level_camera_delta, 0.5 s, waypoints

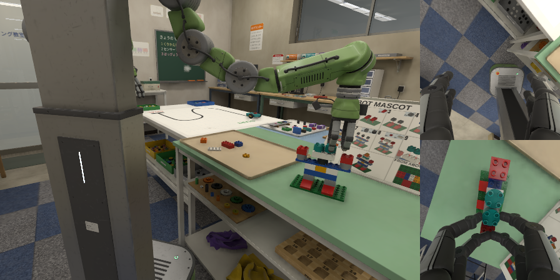R 395 218 641, 0 100 0, 40 0 92, 25, tips 18 -18 146, 18 23 146, -18 6 141, -18 -5 141. L -425 128 1183, 0 100 0, 96 0 -27, 126, tips 18 74 147, 18 -74 147, -18 -74 147, -18 74 147. Base. Camera 369, 0 30 95, 100 -1 0

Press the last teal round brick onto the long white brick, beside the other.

R497501499500500500485t500525489i500463482m500482490r500518490 L500500500500500500500 B500500500
